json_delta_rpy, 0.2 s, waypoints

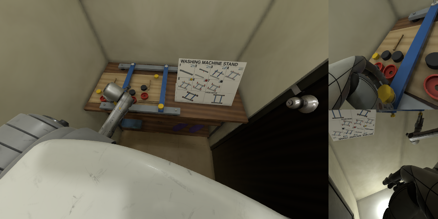R 79 -290 192, 44 -35 82, 52 85 9, 104, tips 9 -10 133, 25 112 135, 7 113 135, -11 113 131. L 408 492 84, 0 1 -100, -29 -96 -1, 38, tips 14 -23 134, 25 -78 135, 6 -78 135, -11 -43 71. Base. Camera 113 27 718, 49 20 -85, 38 -93 0

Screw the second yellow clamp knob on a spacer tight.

{"right": {"position": {"x": 0.2, "y": -0.1, "z": 0.0}, "thumb": {"thumb_x": 0.0, "thumb_y": 0.1, "thumb_z": 0.0}, "index": {"index_x": 0.0, "index_y": -0.1, "index_z": 0.0}, "middle": {"middle_x": 0.0, "middle_y": -0.1, "middle_z": 0.0}, "ring": {"ring_x": 0.0, "ring_y": -0.1, "ring_z": 0.0}}, "left": {"position": {"x": 0.1, "y": 0.5, "z": 0.4}, "rotation": {"roll": 0.0, "pitch": 0.0, "yaw": -0.5}, "grip": 0.30, "thumb": {"thumb_x": 1.0, "thumb_y": -4.0, "thumb_z": 0.0}, "index": {"index_x": 0.0, "index_y": 4.0, "index_z": 0.0}, "middle": {"middle_x": 1.0, "middle_y": 4.0, "middle_z": 0.0}, "ring": {"ring_x": 0.0, "ring_y": 0.1, "ring_z": -0.4}}, "base": {"forward": -0.1, "left": 0.0, "turn_left": 0.0}}
